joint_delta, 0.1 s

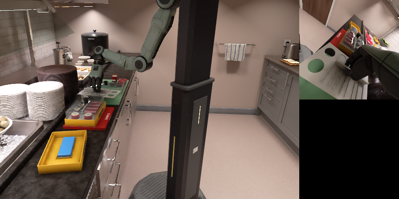R joints -16 18 84 38 -111 -100, 476 228 977, 1 2 -100, -60 80 1, 3, tips 20 45 148, 31 68 149, 8 67 150, -13 51 68. Torso joints 834. Base. Camera -826 1032 1510, 66 -65 -37, -70 -72 2

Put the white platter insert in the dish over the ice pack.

R487464615532515629497t502513496i499494498m499493497r500501499 B500500500
